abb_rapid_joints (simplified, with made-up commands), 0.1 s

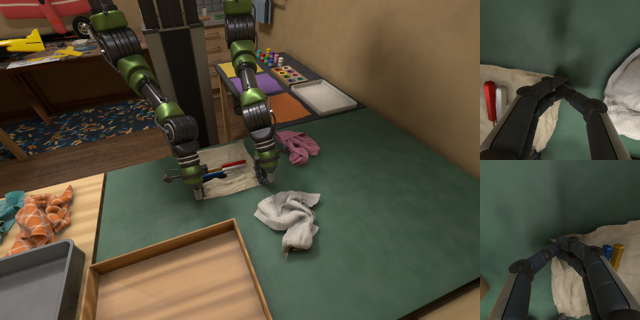R joints -21 10 62 -19 -39 -147, 520 -74 18, -8 0 -100, -100 1 8, 0, tips 0 -7 145, 12 2 147, -12 0 147. L joints -11 9 62 -17 -39 -151, 537 153 18, -8 -1 -100, 99 14 -8, 0, tips 0 1 144, 12 -1 147, -12 2 146. Torso joints 792. Base. Camera 986 -65 600, -68 21 -70, 32 95 -4
T_ROB_R: MoveAbsJ [-20.8,9.6,61.9,-19.1,-39.2,-147.5], v10, fine, tool0;
T_ROB_R: g_MoveTo 0.0;
T_ROB_R: Set_thumb [0.0,-7.5,145.4];
T_ROB_R: Set_index [11.5,2.1,147.2];
T_ROB_R: Set_middle [-11.5,0.4,146.6];
T_ROB_L: MoveAbsJ [-10.7,9.3,62.3,-17.2,-39.1,-151.4], v10, fine, tool0;
T_ROB_L: g_MoveTo 0.0;
T_ROB_L: Set_thumb [0.0,1.3,143.6];
T_ROB_L: Set_index [11.5,-1.5,147.2];
T_ROB_L: Set_middle [-11.5,1.6,146.1];
Set_torso [792.0];
Set_base [0.0,0.0,0.0];

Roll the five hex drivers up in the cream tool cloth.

T_ROB_R: MoveAbsJ [-20.7,9.3,62.5,-18.8,-39.7,-147.9], v30, fine, tool0;
T_ROB_R: Set_thumb [0.0,20.3,128.2];
T_ROB_R: Set_index [11.5,-20.9,133.8];
T_ROB_R: Set_middle [-11.5,-20.6,133.8];
T_ROB_L: MoveAbsJ [-10.7,8.9,63.3,-17.2,-39.5,-151.5], v40, fine, tool0;
T_ROB_L: Set_thumb [0.0,-20.6,128.6];
T_ROB_L: Set_index [11.5,21.0,134.5];
T_ROB_L: Set_middle [-11.5,20.7,134.8];
Set_base [0.1,0.1,0.0];
